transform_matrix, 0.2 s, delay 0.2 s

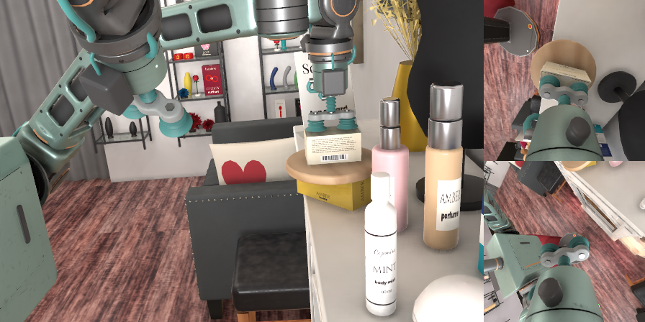R 458 -165 230, -4 62 -78, 87 -36 -33, 40. L 639 137 115, -1 0 -100, 100 7 -1, 40. Camera 607 -636 347, -14 93 -34, 99 11 -10
right matrix: 0.488 0.872 -0.043 0.458 0.698 -0.360 0.620 -0.165 0.525 -0.332 -0.784 0.230; gripper: 0.040
left matrix: -0.073 0.997 -0.011 0.639 0.997 0.073 -0.002 0.137 -0.001 -0.011 -1.000 0.115; gripper: 0.040

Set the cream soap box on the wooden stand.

right matrix: 0.487 0.872 -0.042 0.457 0.698 -0.360 0.620 -0.165 0.525 -0.332 -0.784 0.230
left matrix: -0.070 0.987 0.146 0.618 0.997 0.075 -0.030 0.142 -0.041 0.143 -0.989 0.151
